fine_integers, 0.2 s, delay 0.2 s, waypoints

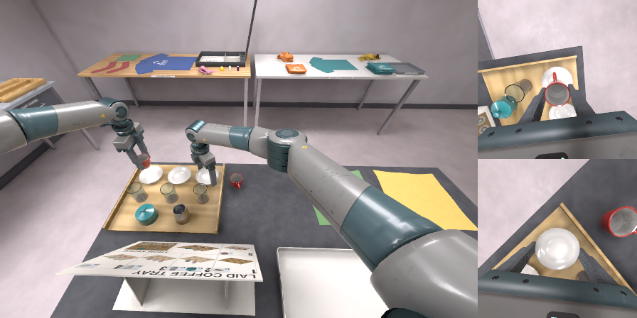R 679 117 25, 0 0 -100, -81 -58 0, 108. L 701 386 114, 0 0 -100, 100 -8 0, 56. Base. Camera 148 -10 681, 69 -3 -72, -5 -100 0
67862,11701,2532,-27932,14346,-25,10830,70096,38647,11363,23102,21281,18,5598,0,0,0

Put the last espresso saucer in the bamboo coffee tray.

67876,11692,2447,-27972,14258,15,12800,70105,38618,11357,23104,21283,19,5140,72,15,-7
